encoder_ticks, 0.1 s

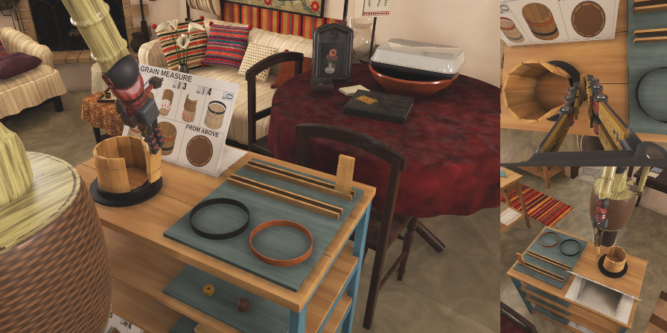R joints -4 -14 76 95 -76 -8 -101, 510 68 187, 41 16 -90, 7 -99 -15, 9. Torso joints 406. Base. Camera -274 -741 766, 72 46 -51, 53 -85 -1
2008,1890,2915,3123,1185,1956,898,9,406,0,0,2048

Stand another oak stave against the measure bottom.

1996,1943,2913,3082,1133,1896,856,0,406,0,0,2048
